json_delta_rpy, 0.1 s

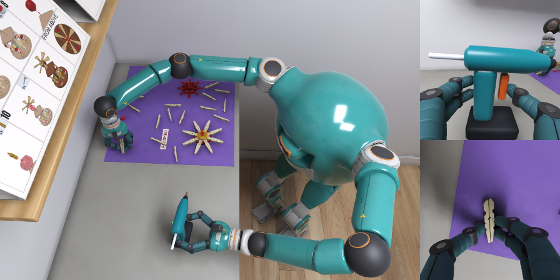R 638 -418 18, 0 0 -100, -95 32 1, 13, tips 0 -16 146, 12 15 147, -12 13 148. L 629 28 116, 67 -74 -8, -74 -67 -2, 46, tips 0 33 146, 12 -31 147, -12 -31 147. Base. Camera 742 356 1067, -32 -47 -82, -82 57 -1

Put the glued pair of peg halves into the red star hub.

{"right": {"position": {"x": -0.2, "y": -0.4, "z": 1.3}, "grip": 0.08, "middle": {"middle_x": 0.0, "middle_y": 4.5, "middle_z": -0.5}}, "left": {"grip": 0.25}}
